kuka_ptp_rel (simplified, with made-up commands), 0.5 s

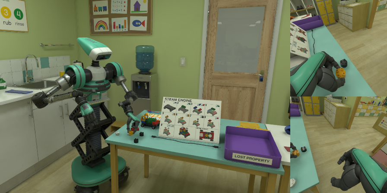R joints -13 59 19 132 46 -65 64, 457 -310 153, 17 38 -91, 90 -43 -1, 27, tips 15 18 124, 15 76 125, 6 44 74, -10 40 66, -22 39 59. L joints 52 4 -58 78 8 -65 84, 595 -115 57, 12 -44 -89, -97 -26 -1, 14, tips 15 -27 124, 15 -67 125, 6 -44 64, -10 -41 57, -21 -40 52. Torso joints 221. Base. Camera 1620 -1143 655, -64 73 -23, 75 66 1

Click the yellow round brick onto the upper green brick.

R: PTP_REL {A1 -0.11, A2 -0.06, A3 0.18, A4 -0.01, A5 0.10, A6 0.02, A7 -0.12}
R: GRIP(27.1)
L: PTP_REL {A1 -3.73, A2 18.51, A3 6.17, A4 22.00, A5 9.43, A6 -6.18, A7 -4.01}
L: GRIP(0.0)
L: SET_middle({middle_x 0.0, middle_y -1.0, middle_z -1.5})
L: SET_ring({ring_x -0.5, ring_y -2.8, ring_z -2.2})
